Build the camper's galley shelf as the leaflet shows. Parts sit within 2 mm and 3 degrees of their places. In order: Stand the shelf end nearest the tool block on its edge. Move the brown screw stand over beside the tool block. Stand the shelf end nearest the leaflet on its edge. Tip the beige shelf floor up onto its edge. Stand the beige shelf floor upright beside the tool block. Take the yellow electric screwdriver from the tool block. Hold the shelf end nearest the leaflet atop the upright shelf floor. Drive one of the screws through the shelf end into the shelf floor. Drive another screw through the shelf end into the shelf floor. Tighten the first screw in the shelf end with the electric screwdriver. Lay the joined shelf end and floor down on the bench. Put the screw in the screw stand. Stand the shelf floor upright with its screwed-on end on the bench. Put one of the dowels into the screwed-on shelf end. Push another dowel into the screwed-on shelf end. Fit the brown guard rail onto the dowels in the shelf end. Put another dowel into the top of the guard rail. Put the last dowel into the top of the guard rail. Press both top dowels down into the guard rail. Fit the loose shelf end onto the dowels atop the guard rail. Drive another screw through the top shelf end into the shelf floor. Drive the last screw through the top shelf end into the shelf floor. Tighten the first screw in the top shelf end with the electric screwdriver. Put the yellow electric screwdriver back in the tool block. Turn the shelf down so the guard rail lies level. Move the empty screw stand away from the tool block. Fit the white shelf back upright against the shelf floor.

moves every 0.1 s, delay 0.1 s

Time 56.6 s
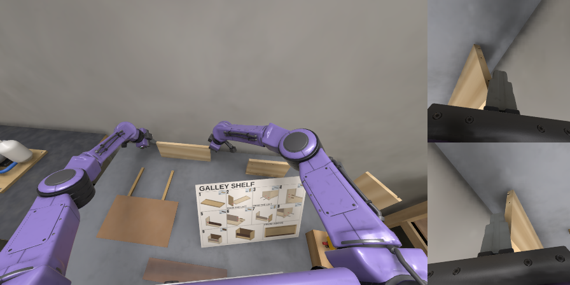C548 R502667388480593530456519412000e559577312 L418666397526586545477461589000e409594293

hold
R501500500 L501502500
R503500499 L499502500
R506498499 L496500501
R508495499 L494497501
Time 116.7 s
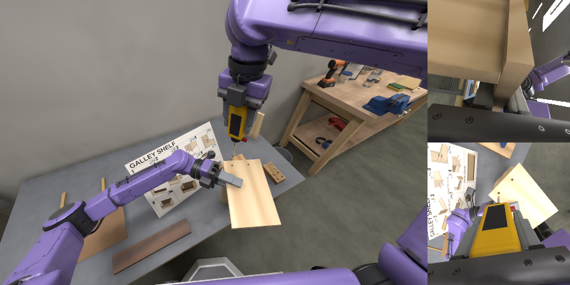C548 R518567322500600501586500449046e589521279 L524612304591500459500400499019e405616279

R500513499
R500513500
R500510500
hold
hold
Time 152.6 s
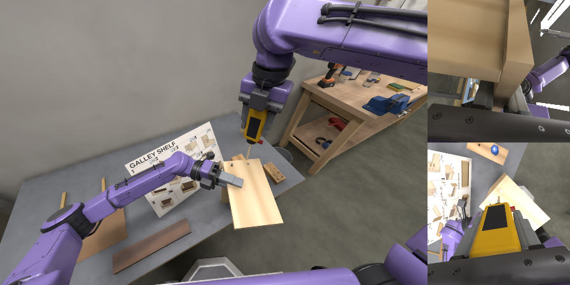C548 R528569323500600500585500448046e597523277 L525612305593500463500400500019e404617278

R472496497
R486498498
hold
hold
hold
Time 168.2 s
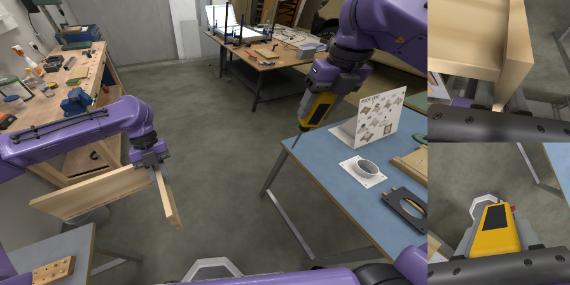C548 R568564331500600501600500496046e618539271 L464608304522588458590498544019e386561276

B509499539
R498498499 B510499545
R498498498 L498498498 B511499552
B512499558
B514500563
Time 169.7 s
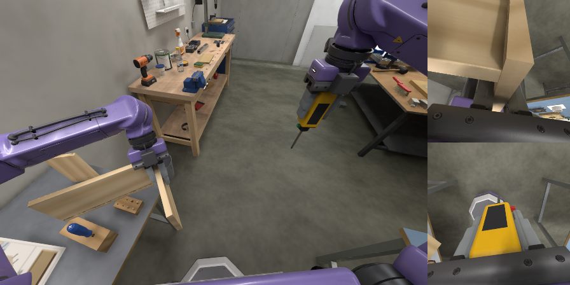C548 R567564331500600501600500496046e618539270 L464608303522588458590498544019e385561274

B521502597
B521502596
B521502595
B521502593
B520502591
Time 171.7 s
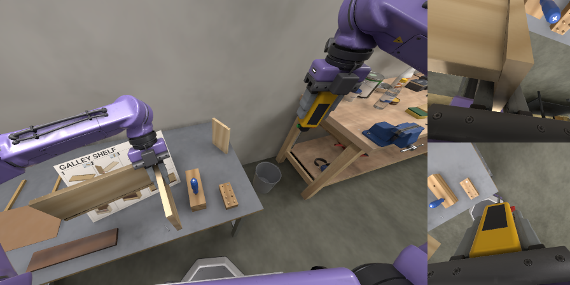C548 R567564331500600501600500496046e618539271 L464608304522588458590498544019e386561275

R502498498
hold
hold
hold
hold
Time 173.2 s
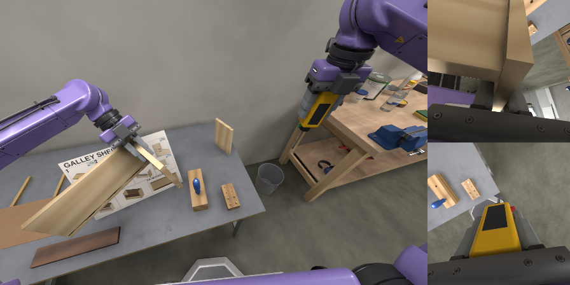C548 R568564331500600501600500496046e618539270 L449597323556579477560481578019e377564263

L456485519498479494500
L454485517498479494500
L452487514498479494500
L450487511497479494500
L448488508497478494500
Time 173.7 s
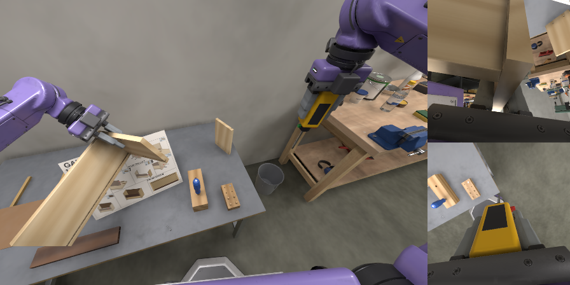C548 R568564331500600500600500496046e618539270 L430591332569572496530476593019e373566253

L446488505497478495500
L445489501497478495500
L445489498497478496500
L445489495496478496500
L445489492496478496500
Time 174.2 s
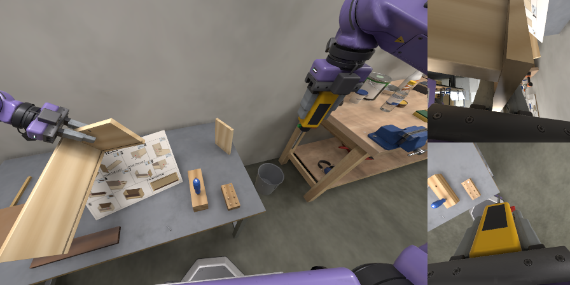C548 R568564331500600500600500496046e618539270 L407587334573566519495478597019e370569242

L445489488496478496500
L446490485496478496500
L447490481496478497500
L449490479495478497500
L451490476495478498500
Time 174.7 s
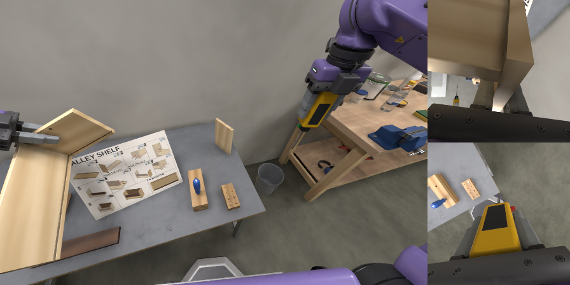C548 R568564331500600500600500496046e619539270 L383583330567563540462483591019e369574231

L453490474495478498500e501508476
L456490472495478498500e501508476
L459490471494478499500e503507477
L462491469493478499500
L466490469493478500500
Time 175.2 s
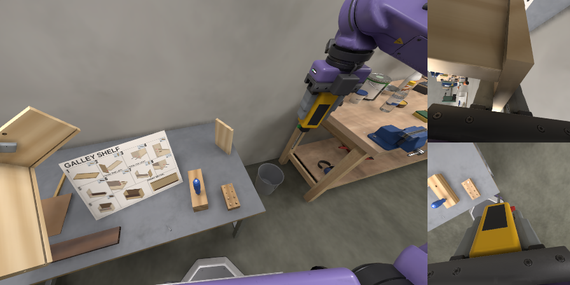C548 R568564331500600500600500496046e619539270 L362580319552565556433489574019e369579220

L470491469493478500500
L474492469492479500500
L477493469492479500500
L480496470491479500500
L484499472491479501500
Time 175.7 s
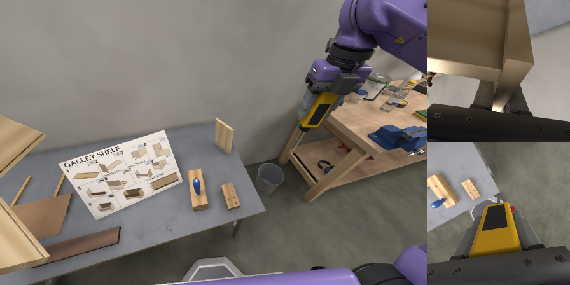C548 R568564331500600501600500496046e618539270 L348577306531571563413494549019e371582211

L488501474491480501500
L491505477491480501500
L493509479491480500500
L495516482491480500500
L497523485491480500500
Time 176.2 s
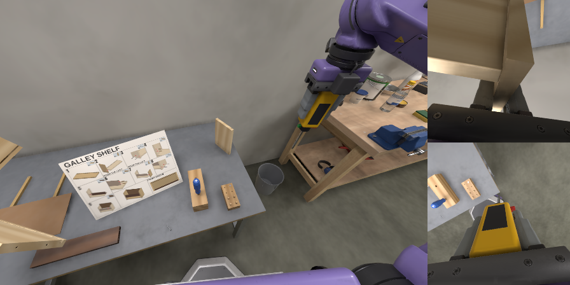C548 R568564331500600501600500496046e618539270 L342579295507579561402495518019e374584203

L499535490491480499500
L500546495491481498500
L500555503493484497500
L499560509495488496500
L498561514497492495500
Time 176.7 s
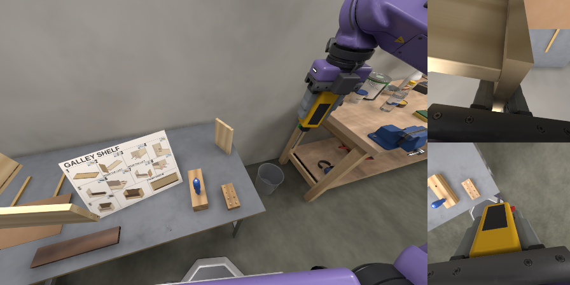C548 R568564331500600501600500496046e618539270 L341595292488585551401493488019e378586196

L497562516498494495500
L498562518498497495500
L498562518499498495500
L499562517499500495500
L500562516499500495500
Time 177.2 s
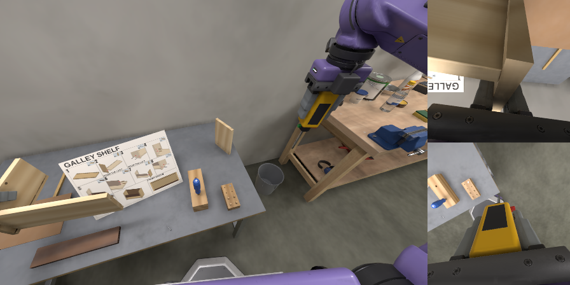C548 R568564331500600501600500496046e619539270 L339623300485587547403495478019e378588196

L501562514499501495500e493503516
L503562513
L506563510499502496500
L507559508499503497500
L506541504
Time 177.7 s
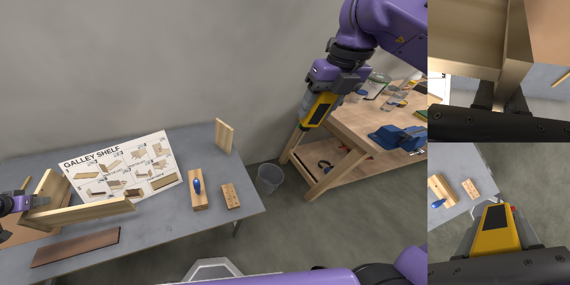C548 R568564331500600501600500496046e619539270 L339651307487588547403498477019e375588203

L504519501499502497500
hold
hold
hold
L501507500499500497500
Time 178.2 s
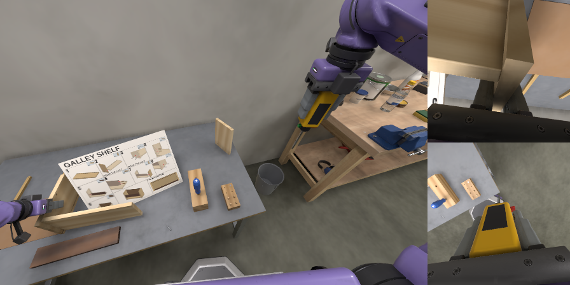C548 R568564331500600501600500496046e618539270 L340662308490588546402499480019e373587207

L501515501498500496500
L501519500
L502516500499500496500
L502512499499500497500
L502508499
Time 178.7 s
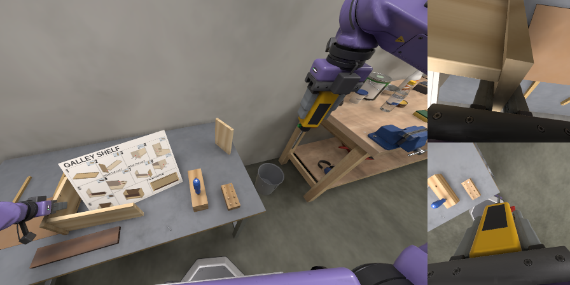C548 R568564331500600501600500496046e619539270 L340668308491589545402500480019e372587210

L501504498
hold
hold
L501500499499500497500
hold
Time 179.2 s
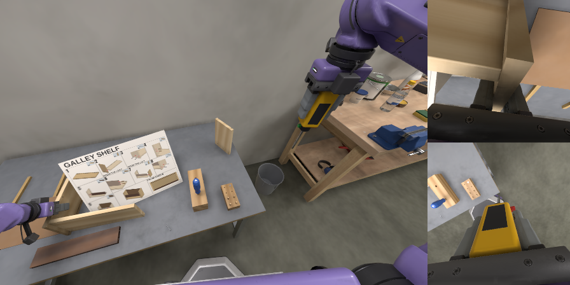C548 R568564331500600501600500496046e618539270 L340670308491589545402501480019e371586212

hold
hold
L502501499500500499520
hold
hold
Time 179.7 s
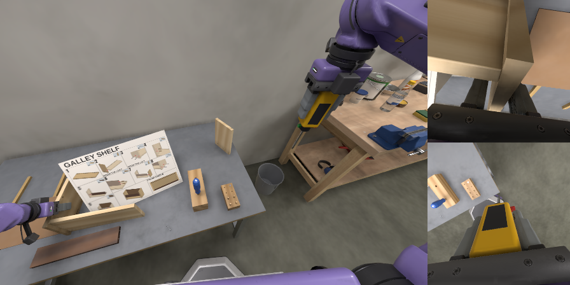C548 R568564331500600501600500496046e618539270 L340670308492589545402501480040e371586212

hold
L500498499
L500493497
L501486494
L502477489
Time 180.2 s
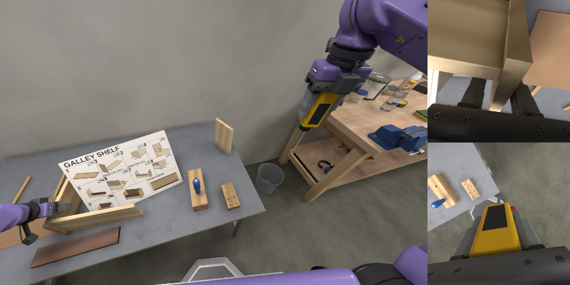C548 R568564331500600501600500496046e618539270 L341669308493589545402502480039e371586211

L502469484e510507474
L503462481e512507471
L503460481e512505473
L503471486e508503483
L501485492
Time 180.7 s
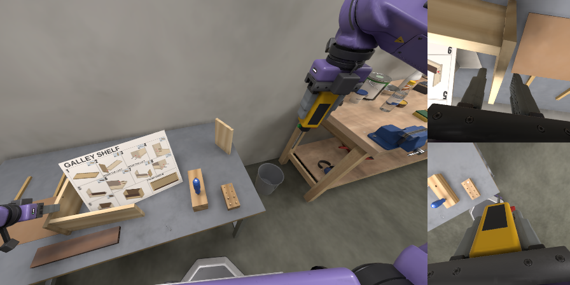C548 R568564331500600501600500496046e618539271 L342655301492589545402502480039e375589201

hold
hold
hold
hold
hold
L501500500
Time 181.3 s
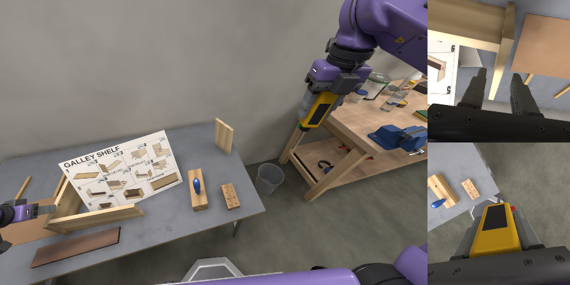C548 R568564331500600501600500496046e618539270 L342653300493589545402502480039e377589198

L501500501
hold
hold
hold
L514492504497506504500
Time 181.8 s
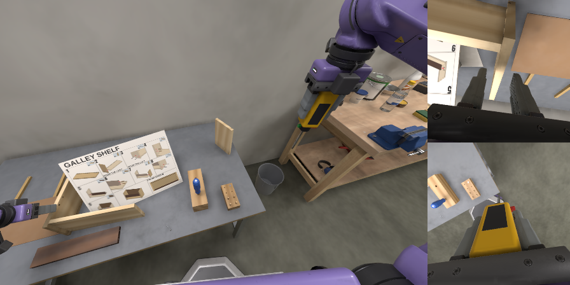C548 R568564331500600501600500496046e618539270 L342653300493589545402502480039e377589199

L527484508494512509497
L537477512492516513500
L539476513491517514500
L540476514491518514500
L539476513491518514500
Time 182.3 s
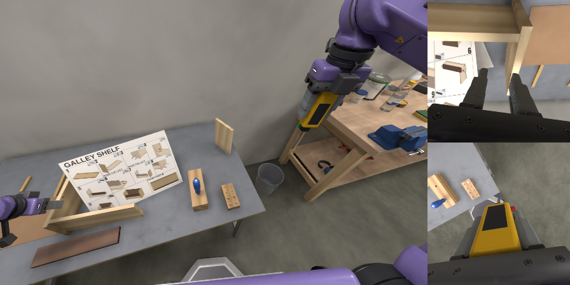C548 R568564331500600501600500496046e618539270 L353647304488591539401488496036e375586200

L539476513491518514500
L539476513491517513496
L539476514492518513500
L539476514492518513500
L539475514492518514500
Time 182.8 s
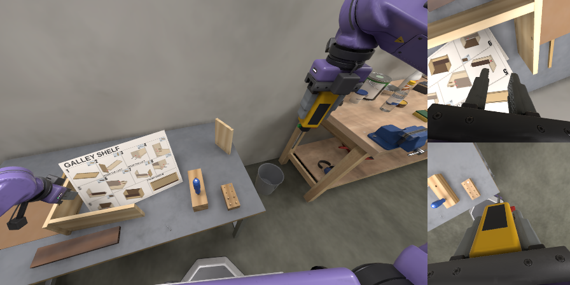C548 R568564331500600501600500496046e618539270 L370636310478592531408470525032e372582209

L539475514491517514497
L539477513491517514500
L541480512491517514500
L543488508492518513500
L544496504492518513500
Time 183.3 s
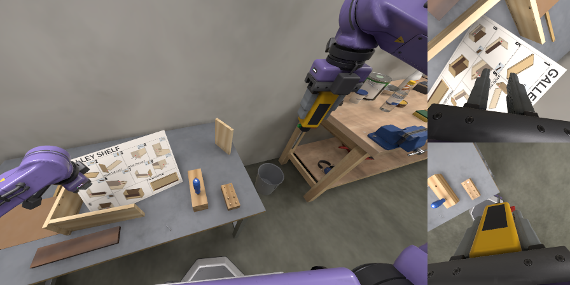C548 R568564331500600501600500496046e618539270 L387626315466590526426457552029e368577225

L542508497492518513500
L540519491491518514496
L536527487491518514500
L533531485491517514500
L531532485492517513500
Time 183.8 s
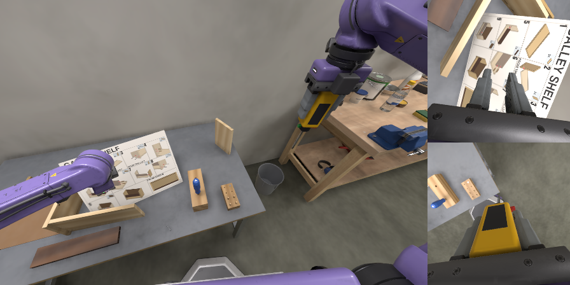C548 R568564331500600501600500496046e618539270 L405630314455585526453453574025e369575242

L530533484492518513497
L530533484491518513500
L531533484491518514500
L531533485491517514500e526512551
L531533485492518514500
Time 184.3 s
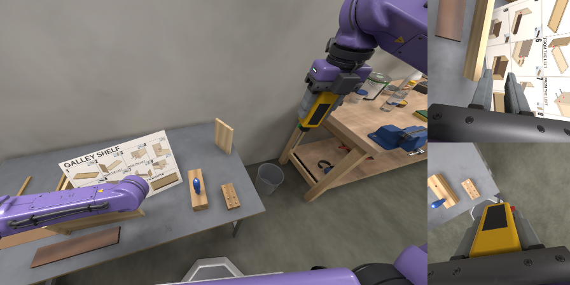C548 R568564331500600501600500496046e618539271 L418644308445578529484457589022e375576260

L531533485491518513500
L531533485491518513500
L531533484491517513500e545520545
L532533485492518513500e554519544
L532532485492518513500e561513543
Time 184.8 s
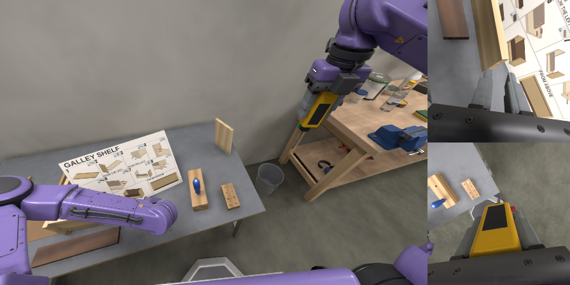C548 R568564331500600501600500496046e618539270 L432659301437570534517469594022e391583282

L532532485492518513500e570508541
L532532485491517514500e569514532
L532532485491517514500e569518523
L532532485491518513500e567523513
L531531486492517512500e558525506
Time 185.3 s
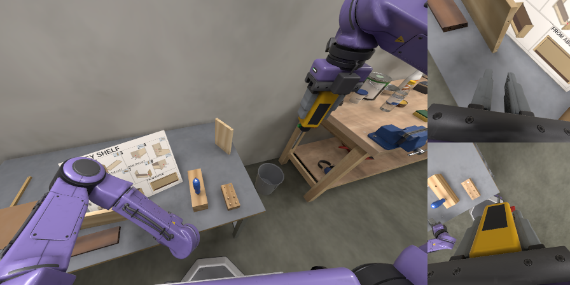C548 R568564331500600501600500496046e618539270 L445673295434561543546487588022e419590298

L522522490494512508500
hold
hold
hold
hold
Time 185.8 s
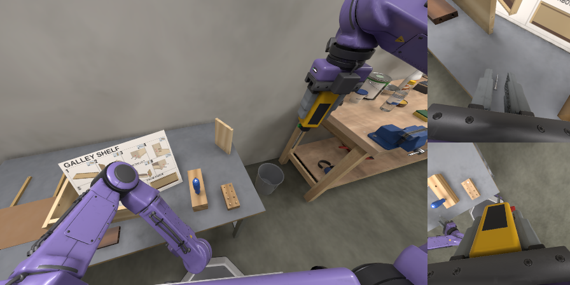C548 R568564331500600501600500496046e618539270 L454681292434557549560500580022e435596299

hold
hold
L500505500500501500500
L498511501500503500500
L497515501500504500500
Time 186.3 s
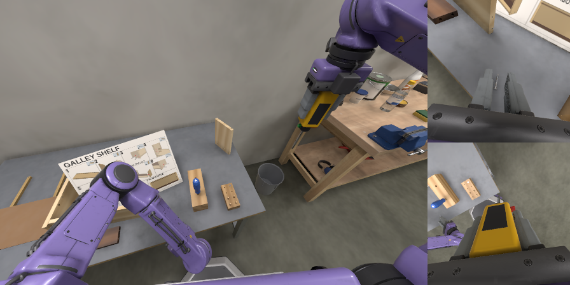C548 R568564331500600501600500496046e618539270 L454682292435557549560500580022e435597299

L498515501500504500500
L499513501e496512495
L500510500
hold
L500502500
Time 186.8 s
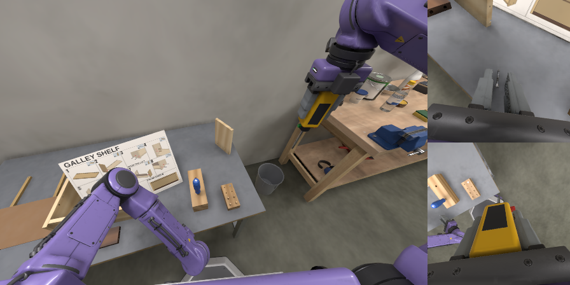C548 R568564331500600501600500496046e618539270 L453688292437557552563500577022e434602297

hold
hold
L500501500
L500501500500500500497
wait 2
L499501499500500500497
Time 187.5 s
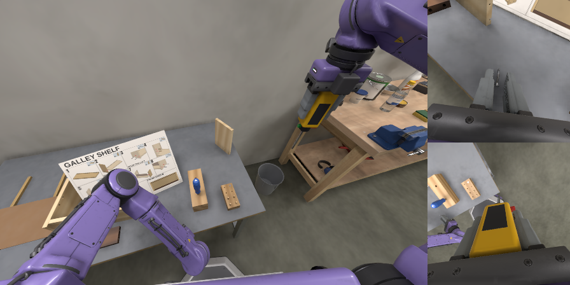C548 R568564331500600501600500496046e618539271 L453688292437557552563500577020e434602297

hold
L499501499500500500497
hold
L500501500499500500497
hold
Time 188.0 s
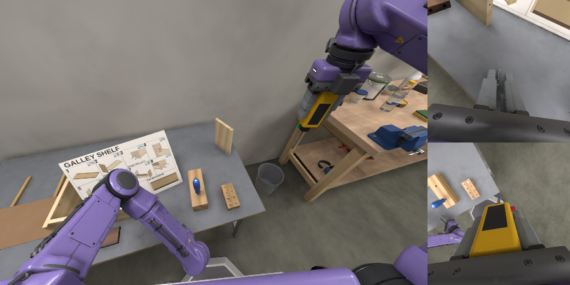C548 R568564331500600501600500496046e618539271 L453688292436557552564500577014e434602297

L500501500500500499497
L500501500500500499500
L500501500500500500497
hold
hold
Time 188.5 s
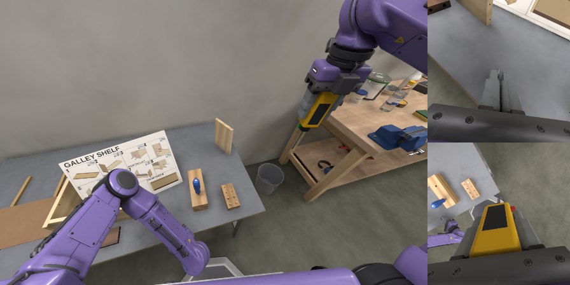C548 R568564331500600501600500496046e618539271 L453688292436557552563500577007e434602297

hold
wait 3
L499496500
L499490500
L499481500
L500476499
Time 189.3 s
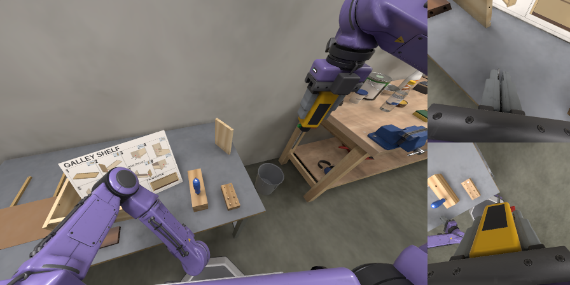C548 R568564331500600501600500496046e618539270 L453686292436557552564500577007e434601298

L500481499
hold
L500497500
hold
hold
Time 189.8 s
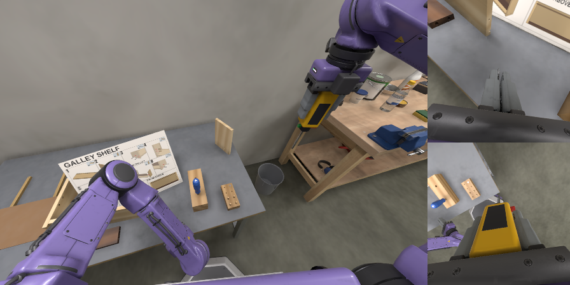C548 R568564331500600501600500496046e618539270 L453681292436557552564500577007e435595300

L507490498502494494500
L515480497505489489500
L520472496506485485500
L522471496507484485500
L522470496507484484500e499475504
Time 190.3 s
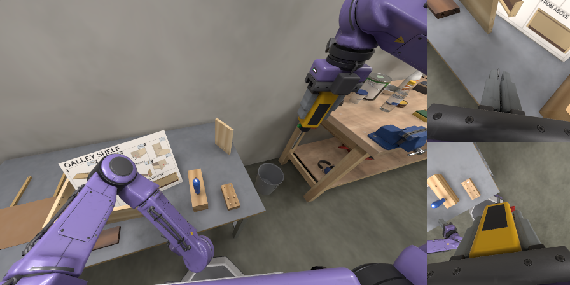C548 R568564331500600501600500496046e618539270 L458674291438562547553489584007e436590301

L522470496507484484500
L522470496507484484500
L522471497507484485500
L522471497506484485500
L522471497506484485500e497476500
